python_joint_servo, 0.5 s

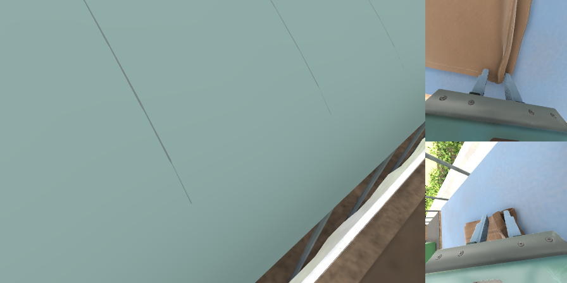R joints 81 43 -87 75 62 -41 79, 701 -252 33, 72 16 -67, -35 -75 -56, 34. L joints 108 -20 -101 90 106 -76 81, 266 -170 34, 3 4 -100, -43 -90 -5, 34. Torso joints 264. Base. Camera 839 -1323 1065, -31 69 -66, 90 44 2
right.servo_j([1.406, 0.754, -1.517, 1.311, 1.087, -0.714, 1.377])
right.gripper.move(0.034)
left.servo_j([1.877, -0.348, -1.762, 1.578, 1.851, -1.329, 1.418])
left.gripper.move(0.034)
torso.move(0.264)
base.move(0.000, 0.000, 0.000)

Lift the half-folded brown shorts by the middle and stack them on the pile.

right.servo_j([1.494, 0.699, -1.607, 1.279, 1.072, -0.903, 1.319])
left.servo_j([1.847, -0.351, -1.753, 1.580, 1.829, -1.272, 1.432])
